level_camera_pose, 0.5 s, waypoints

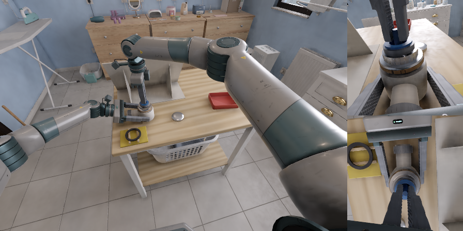R -149 475 564, 0 100 0, -1 0 100, 11. L -149 567 563, 91 34 23, 25 0 -97, 83. Camera 596, 0 72 69, 100 0 0
R463619391500600500499500600011 L463642391591534523525500403083

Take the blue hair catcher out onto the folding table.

R472607387500600500499500600000 L463642391591534523525500403073
